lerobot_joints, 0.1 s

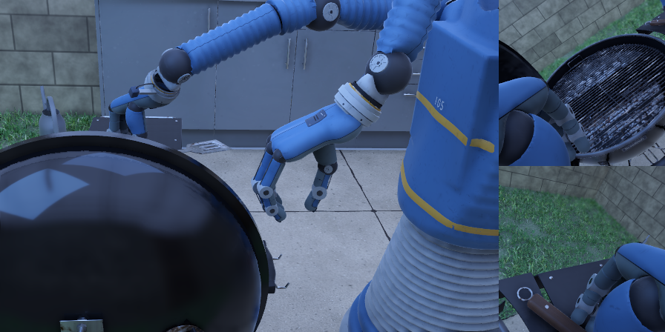R joints 101 -19 9 31 -47 -59 94, 952 -73 772, 8 6 -100, 62 -79 0, 18, tips 26 52 197, 38 97 200, 7 94 200, -22 90 194. L joints 154 -6 -22 129 -67 25 60, 584 384 888, 0 0 -100, -100 0 0, 43, tips 26 -40 198, 37 -110 200, 7 -110 199, -22 -110 194. Torso joints 124. Camera 805 1404 1469, -11 -89 -44, -99 10 5
{"right_j1.pos": 100.8, "right_j2.pos": -18.5, "right_j3.pos": 9.3, "right_j4.pos": 30.6, "right_j5.pos": -46.7, "right_j6.pos": -59.4, "right_j7.pos": 93.9, "right_grip.pos": 12, "right_thumb_x.pos": 26.0, "right_thumb_y.pos": 51.9, "right_thumb_z.pos": 197.3, "right_index_x.pos": 37.6, "right_index_y.pos": 97.2, "right_index_z.pos": 199.8, "right_middle_x.pos": 7.5, "right_middle_y.pos": 93.7, "right_middle_z.pos": 199.6, "right_ring_x.pos": -21.8, "right_ring_y.pos": 90.1, "right_ring_z.pos": 194.0, "left_j1.pos": 154.1, "left_j2.pos": -6.2, "left_j3.pos": -22.4, "left_j4.pos": 129.2, "left_j5.pos": -67.1, "left_j6.pos": 24.8, "left_j7.pos": 60.0, "left_grip.pos": 28, "left_thumb_x.pos": 26.4, "left_thumb_y.pos": -40.5, "left_thumb_z.pos": 197.9, "left_index_x.pos": 37.0, "left_index_y.pos": -109.5, "left_index_z.pos": 199.8, "left_middle_x.pos": 7.3, "left_middle_y.pos": -109.8, "left_middle_z.pos": 199.4, "left_ring_x.pos": -21.7, "left_ring_y.pos": -110.5, "left_ring_z.pos": 193.6, "t1.pos": 124.3}

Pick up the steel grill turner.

{"right_j1.pos": 105.2, "right_j2.pos": -18.5, "right_j3.pos": 10.1, "right_j4.pos": 38.9, "right_j5.pos": -47.4, "right_j6.pos": -53.1, "right_j7.pos": 91.5, "right_grip.pos": 2, "right_thumb_x.pos": 29.5, "right_thumb_y.pos": 82.5, "right_thumb_z.pos": 187.1, "right_index_x.pos": 36.7, "right_index_y.pos": 78.6, "right_index_z.pos": 193.6, "right_middle_x.pos": 7.4, "right_middle_y.pos": 83.6, "right_middle_z.pos": 195.1, "right_ring_x.pos": -21.7, "right_ring_y.pos": 89.3, "right_ring_z.pos": 193.8, "left_j1.pos": 154.1, "left_j2.pos": -6.3, "left_j3.pos": -22.5, "left_j4.pos": 129.3, "left_j5.pos": -67.0, "left_j6.pos": 24.8, "left_j7.pos": 59.9, "left_grip.pos": 28, "left_thumb_x.pos": 26.0, "left_thumb_y.pos": -40.3, "left_thumb_z.pos": 197.5, "left_index_x.pos": 37.7, "left_index_y.pos": -109.1, "left_index_z.pos": 199.5, "left_middle_x.pos": 7.3, "left_middle_y.pos": -109.8, "left_middle_z.pos": 199.3, "left_ring_x.pos": -21.8, "left_ring_y.pos": -110.4, "left_ring_z.pos": 193.7, "t1.pos": 124.4}
